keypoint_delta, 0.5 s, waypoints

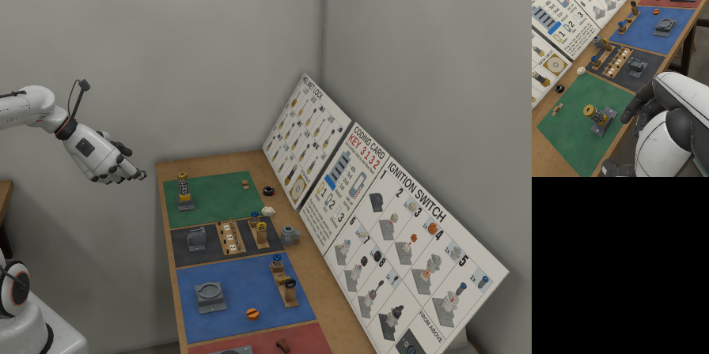R -366 654 1256, 41 63 66, 58 38 -72, 41, tips 21 24 171, 21 109 171, 8 62 105, -14 57 94, -30 55 85. Base. Camera 800, -1 49 87, 100 1 0

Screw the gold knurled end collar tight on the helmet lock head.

done
